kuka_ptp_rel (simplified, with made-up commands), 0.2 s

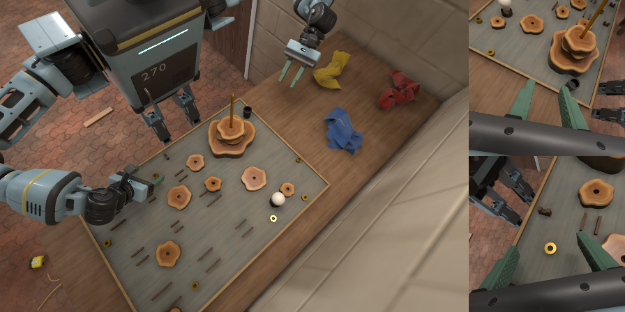R joints 106 71 -105 109 -49 74 -95, 346 -269 78, -36 61 -71, 86 51 0, 85. L joints 135 83 -114 117 -53 59 -49, 416 291 203, 19 -68 -71, -96 -27 0, 36. Torso joints 475. Base. Camera 706 -228 794, -29 29 -91, 64 76 4

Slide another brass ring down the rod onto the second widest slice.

R: PTP_REL {A1 -1.21, A2 -0.43, A3 -0.32, A4 0.66, A5 -0.74, A6 -1.73, A7 0.02}
R: GRIP(52.0)
